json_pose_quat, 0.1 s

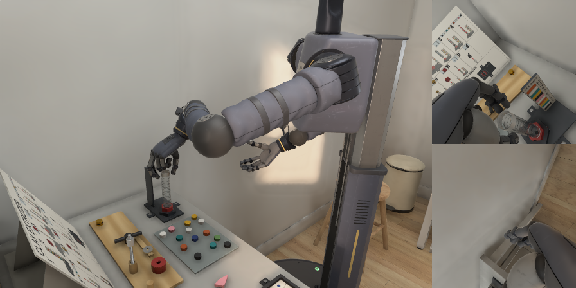R 272 -201 96, 94 32 11, 20 -25 -95, 96, tips 15 -12 123, 21 106 124, 4 106 125, -13 107 122, -28 104 102. L 531 116 157, 0 0 -100, -86 -51 0, 39, tips 15 -20 124, 23 -74 126, 6 -73 125, -10 -40 66, -22 -39 60. Base. Camera 279 1027 638, 9 -92 -38, -100 -10 0
{"right": {"position": [0.272, -0.201, 0.096], "rotation": [0.534, -0.593, 0.303, -0.522], "gripper": 0.096, "thumb": [0.015, -0.012, 0.123], "index": [0.021, 0.106, 0.124], "middle": [0.004, 0.106, 0.125], "ring": [-0.013, 0.107, 0.122], "little": [-0.028, 0.104, 0.102]}, "left": {"position": [0.531, 0.116, 0.157], "rotation": [0.000, -0.868, 0.496, 0.000], "gripper": 0.039, "thumb": [0.015, -0.020, 0.124], "index": [0.023, -0.074, 0.126], "middle": [0.006, -0.073, 0.125], "ring": [-0.010, -0.040, 0.066], "little": [-0.022, -0.039, 0.060]}, "base": [0.000, 0.000, 0.000]}

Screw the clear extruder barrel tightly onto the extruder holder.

{"left": {"position": [0.532, 0.115, 0.157], "rotation": [0.001, -0.868, 0.497, 0.001], "gripper": 0.033, "thumb": [0.015, -0.025, 0.124], "index": [0.023, -0.068, 0.125], "middle": [0.006, -0.069, 0.125], "little": [-0.021, -0.039, 0.060]}}
